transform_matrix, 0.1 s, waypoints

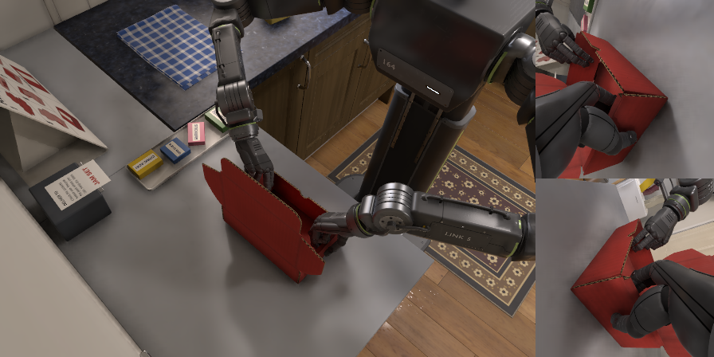R 515 -109 40, 43 14 -89, -1 99 15, 19, tips 12 26 103, 20 59 105, 6 57 104, -8 35 49, -18 34 45. L 512 96 30, 42 12 -90, -3 99 12, 5, tips 12 -31 103, 19 -49 104, 5 -48 103, -9 -37 46, -19 -35 43. Base. Camera 886 275 841, -42 -39 -82, -70 71 2
right matrix: -0.901 -0.005 0.435 0.515 0.061 0.989 0.138 -0.109 -0.431 0.150 -0.890 0.040; gripper: 0.019; thumb: 0.012 0.026 0.103; index: 0.020 0.059 0.105; middle: 0.006 0.057 0.104; ring: -0.008 0.035 0.049; little: -0.018 0.034 0.045
left matrix: -0.907 -0.027 0.420 0.512 0.027 0.992 0.123 0.096 -0.420 0.123 -0.899 0.030; gripper: 0.005; thumb: 0.012 -0.031 0.103; index: 0.019 -0.049 0.104; middle: 0.005 -0.048 0.103; ring: -0.009 -0.037 0.046; little: -0.019 -0.035 0.043
base: 0.000 0.000 0.000

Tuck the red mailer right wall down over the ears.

right matrix: -0.905 -0.003 0.426 0.516 0.128 0.952 0.279 -0.117 -0.406 0.307 -0.861 0.038; gripper: 0.002; thumb: 0.015 0.037 0.100; index: 0.019 0.051 0.103; middle: 0.005 0.049 0.102; ring: -0.008 0.036 0.048; little: -0.018 0.035 0.044
left matrix: -0.908 -0.025 0.418 0.512 0.031 0.992 0.126 0.098 -0.417 0.127 -0.900 0.028; gripper: 0.001; thumb: 0.012 -0.044 0.098; index: 0.018 -0.043 0.101; middle: 0.005 -0.044 0.101; ring: -0.008 -0.036 0.047; little: -0.018 -0.035 0.044
base: 0.000 0.000 -0.001
